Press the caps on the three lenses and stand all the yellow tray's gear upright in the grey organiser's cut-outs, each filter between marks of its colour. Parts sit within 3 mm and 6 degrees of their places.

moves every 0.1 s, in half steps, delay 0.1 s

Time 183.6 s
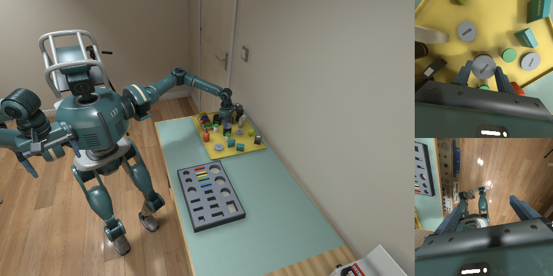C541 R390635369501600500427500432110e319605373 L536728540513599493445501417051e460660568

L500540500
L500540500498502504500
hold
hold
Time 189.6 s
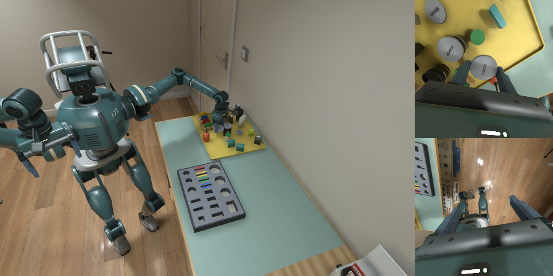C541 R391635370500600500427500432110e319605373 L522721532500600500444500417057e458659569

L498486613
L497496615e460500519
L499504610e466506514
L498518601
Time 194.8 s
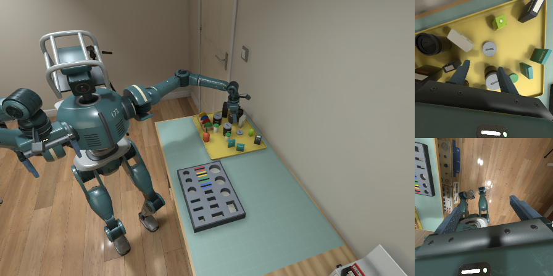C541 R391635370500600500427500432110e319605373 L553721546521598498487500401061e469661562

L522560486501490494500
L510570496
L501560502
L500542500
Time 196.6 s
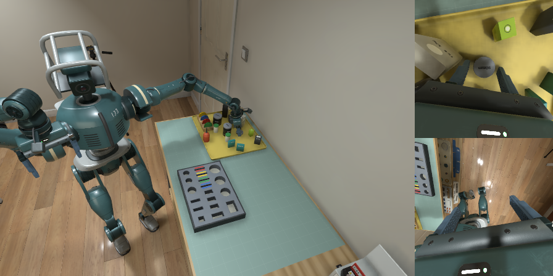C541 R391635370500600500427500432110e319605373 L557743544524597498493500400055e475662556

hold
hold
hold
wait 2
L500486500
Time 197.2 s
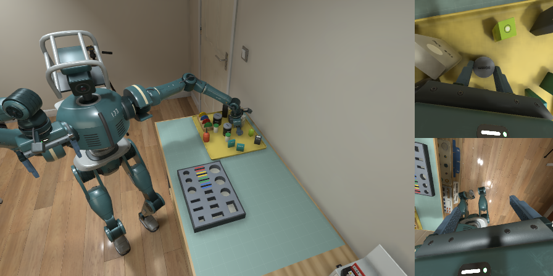C541 R391635370500600500427500432110e319605373 L557743544524597498493500400045e475662556

L500466500
L500438500
L500418500e481498519
L499418503e485500517
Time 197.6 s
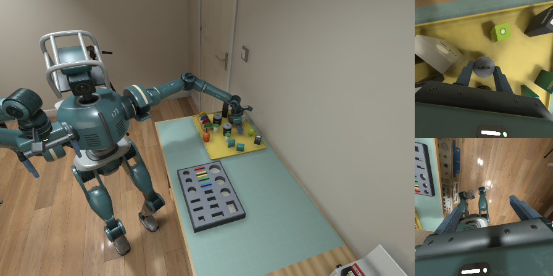C541 R391635370500600500427500432110e319605373 L557734544524597498493500400045e472661559

L499428510500496500500e489500512
L500444531500486500500e489500509
L499456558500474500500
L499472577501468502500
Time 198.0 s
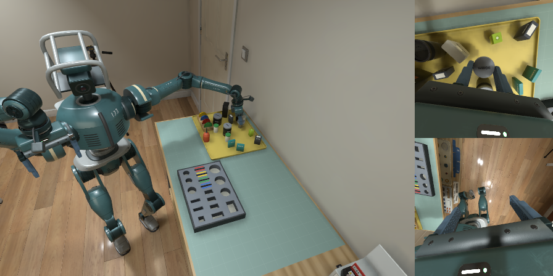C541 R391636370500600500427500432110e319605373 L557720548524597500500500400045e470661561

L499482584500464500500
L498490587500462500500
L498496587502464499500
L498504579503466501500
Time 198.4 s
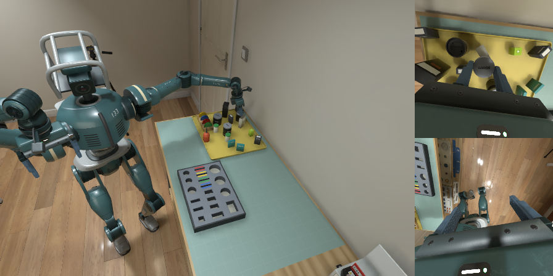C541 R391635370500600500427500432110e319605373 L556716566523597506525500403045e469661562

L499510569500470500500
L499514548500480500500
L499514529502488499500
L500510512
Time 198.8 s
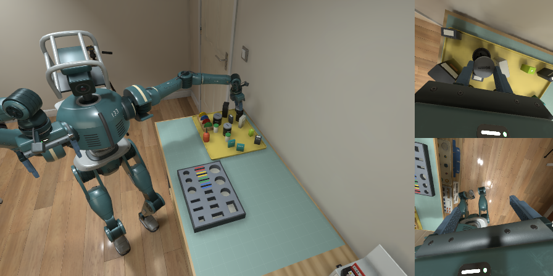C541 R391635370500600500427500432110e319605373 L556719578522597510542500409045e470661561

hold
L500500500500500500500
hold
L500500500
L507504503
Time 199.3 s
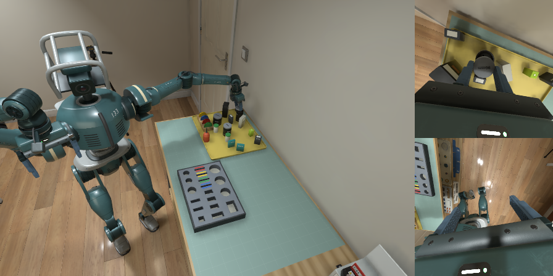C541 R391635370500600500427500432110e319605373 L556719579522597511544500410045e470661561

L512508504
L515512505
L512510504
L507510503
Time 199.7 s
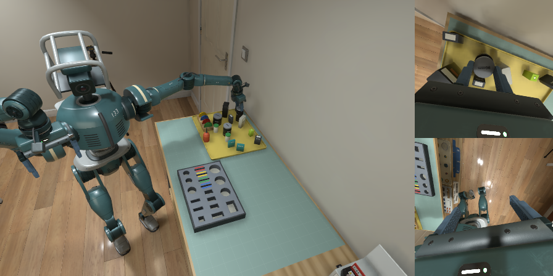C541 R391635370500600500427500432110e319605373 L559721580522597511544500410045e474662558

L503508501
L501510502
L500512500
L500516500
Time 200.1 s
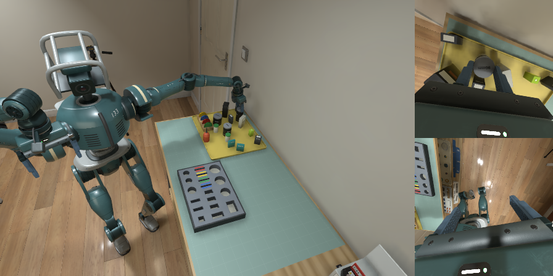C541 R391635370500600500427500432110e319605373 L559724580522597511544501410045e475662557

L503520501
L503526501
L503534501
L503536501
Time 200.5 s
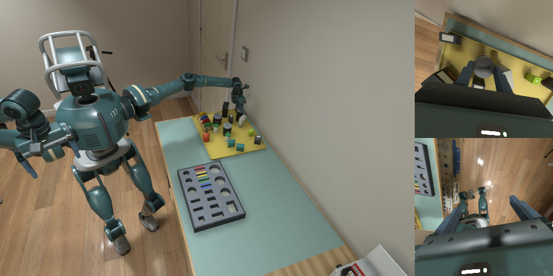C541 R390636369501600500427501432110e319605373 L559725580523597511544500410046e475662556

L504538502
hold
hold
hold
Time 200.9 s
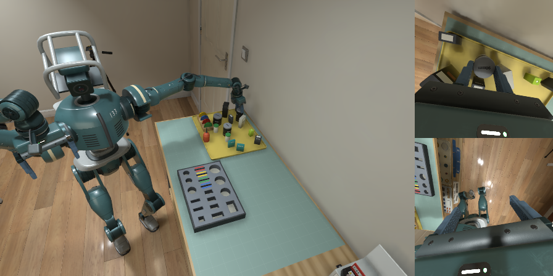C541 R389636369501600500427501432110e319605373 L559725580524596511545499411046e475662556

L503526501
L503514501
L501504502
L500496500
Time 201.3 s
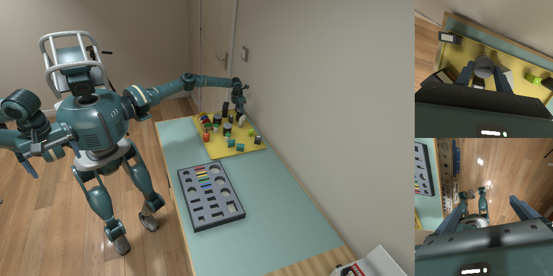C541 R390636369500600500427500432110e319605373 L559725580523597511544500410046e475662557

L500492500501500502500
L500488500
hold
hold
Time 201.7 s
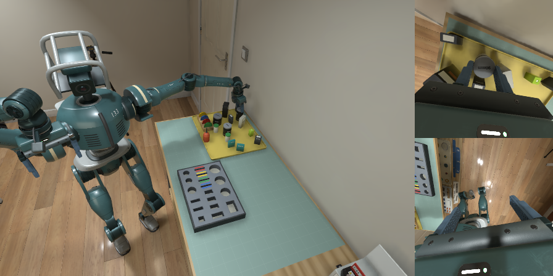C541 R391635370500600500427500432110e319605373 L559723580522597511544501410046e475662557

hold
L500504500
L500506500500500500510
L500506500500500500509
hold
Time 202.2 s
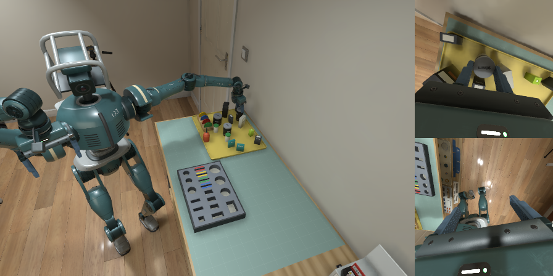C541 R391635370500600500427500432110e319605373 L559724580522597511544501410049e475662556

hold
L500498500
L499486498
L500474500502500499500
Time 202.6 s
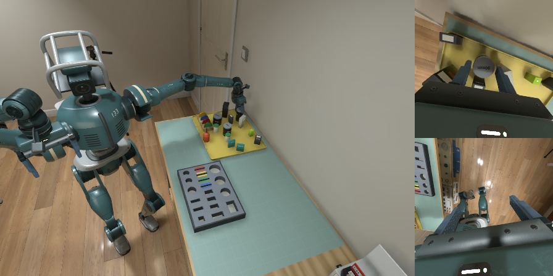C541 R391635370500600500427500432110e319605373 L559723580522597511544501410055e475662557

L503470501505500492500
L504472502506500487500
L504482502506500487500e471500525
L504494502505500490506e483504518
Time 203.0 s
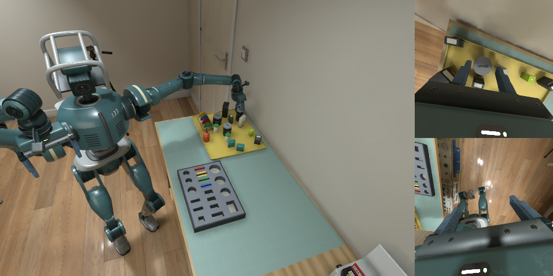C541 R391635370500600500427500432110e319605373 L560718581528595515544501410055e470661561

L503502501
hold
hold
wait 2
L501516502
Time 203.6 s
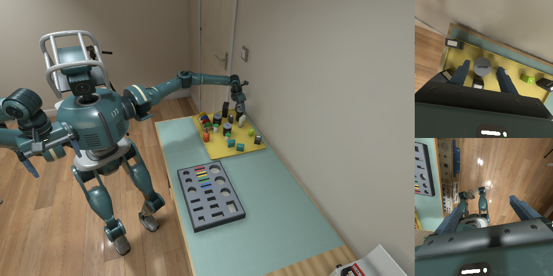C541 R391635370500600500427500432110e319605373 L560718581531594516544501410061e469661562

L500534504
L499550503
L500552500
L500538500
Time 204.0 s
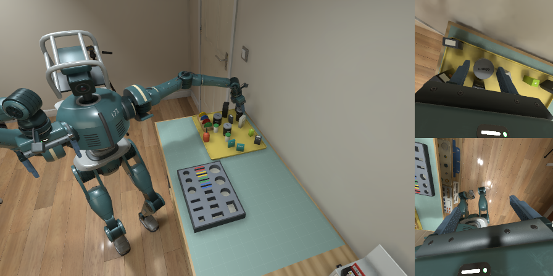C541 R391635370500600500427500432110e319605373 L560726581530594516544501410061e471662561

L500520500
L500508500
hold
hold
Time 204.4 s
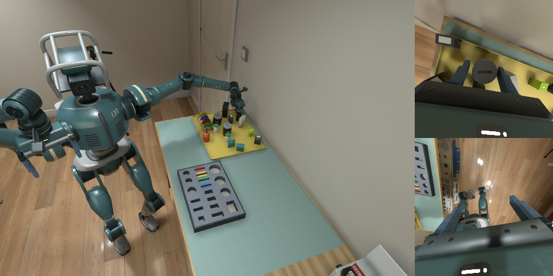C541 R391635370500600500427500432110e319605373 L560730581531594516544501410061e471662560

L500500500500500500478
hold
hold
hold
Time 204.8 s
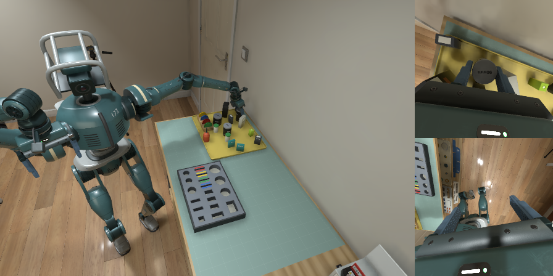C541 R391635370500600500427500432110e319605373 L560730581531594516544501410047e471662560

hold
hold
L500484500500500500490
L500464500
L500434500
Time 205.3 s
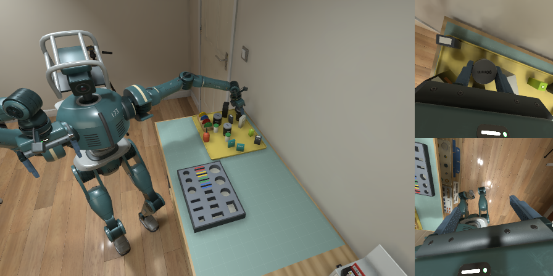C541 R391635370500600500427500432110e319605373 L560726581530594516544501410047e471662561

L499412498
L498412494
L498428485
L491448456e490500511
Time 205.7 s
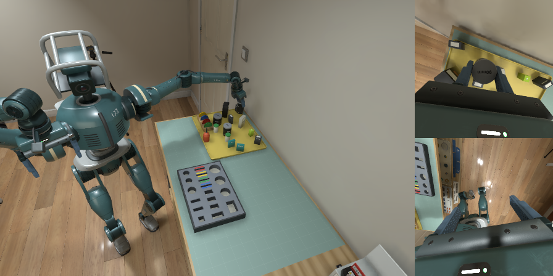C541 R391635370500600500427500432110e319605373 L560710580530594516544501410047e469660562

L486462426e482504513
L482474400
L479484392
L478492391498500501500
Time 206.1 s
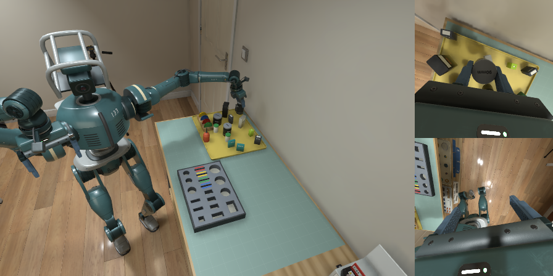C541 R391635370500600500427500432110e319605373 L556704562531594516544501410047e466660564

L479496388
L479498388
L479498388
L477500389
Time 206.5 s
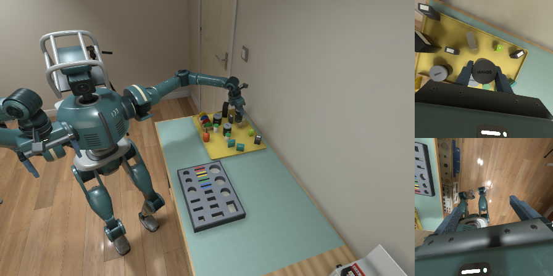C541 R391635370500600500427500432110e319605373 L552703539531594516544500410047e468659563

L477502389
L478504391
L478504391
L477506389
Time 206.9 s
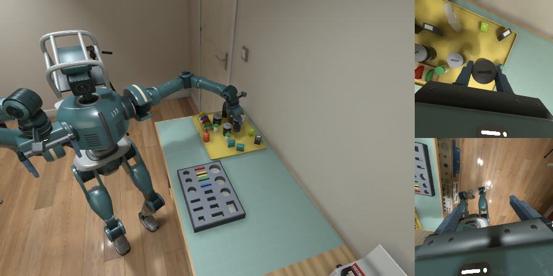C541 R391635370500600500427500432110e319605373 L547704516531594516544500410047e475660557

L479506388
L480506390
L479506392
L478508391
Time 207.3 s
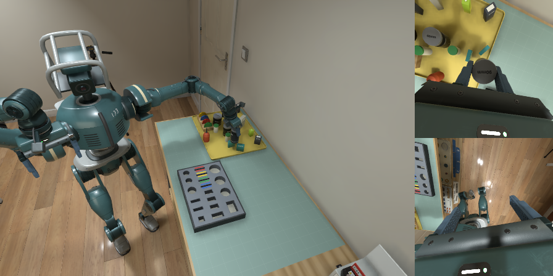C541 R391635370500600500427500432110e319605373 L543706493531594515544500410047e484662546

L478510391e544504432
L478510391e542502424
L478510391e537504420
L478512391e534506415
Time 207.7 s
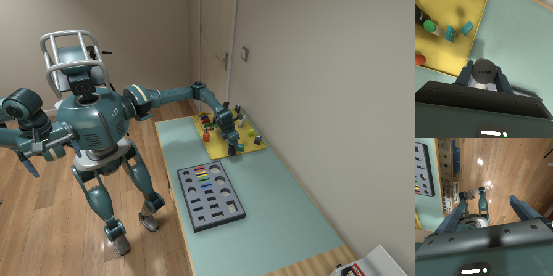C541 R391636370500600500427500432110e319605373 L538708470531594515544500410047e492663530

L479512392
L479514392
L477516394
L476518392
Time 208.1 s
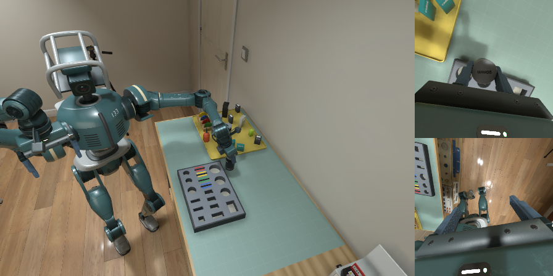C541 R391635370500600500427500432110e319605373 L534711450531594515544500410047e496664516

L477520394
L480524401
L483526414
L489522441
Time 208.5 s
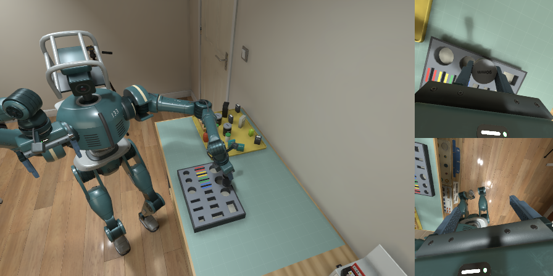C541 R391635370500600500427500432110e319605373 L529717427531594515544500410047e497668491

L493518467
L499510487
hold
hold
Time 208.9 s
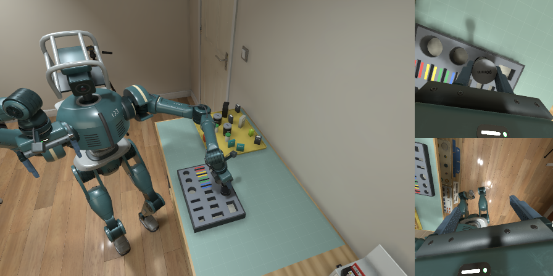C541 R391635370500600500427500432110e319605373 L528719422531594515544500410047e496669487

hold
L501500502
L502502503
L502508503
L501514502
L500520500
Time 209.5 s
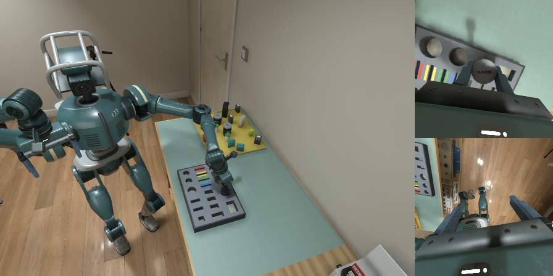C541 R391635370500600500427500432110e319605373 L529721422531594515544500410047e496670487

L499524498
L500528500
L498526501
L500518500
